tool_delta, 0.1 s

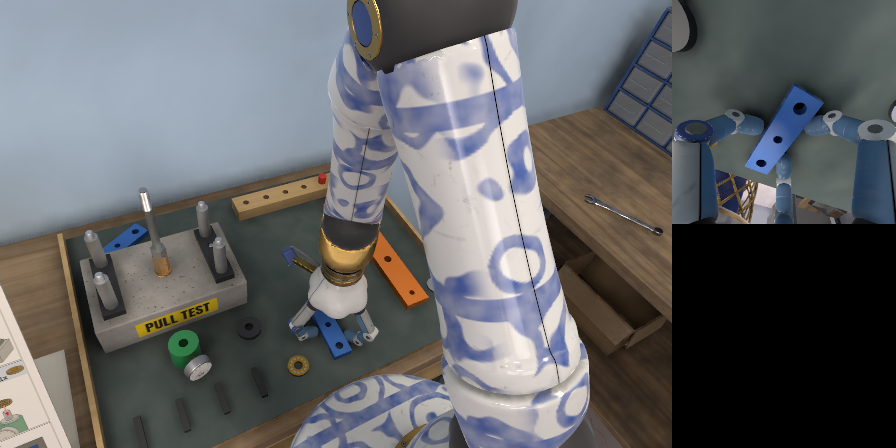R 68 660 392, 1 100 -1, 89 0 45, 49, tips 0 -33 133, 28 16 133, -28 16 133. Base. Camera 1453, 8 73 68, 99 -11 0

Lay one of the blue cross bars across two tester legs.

R499500501500500500501t500500500i500500500m500500500
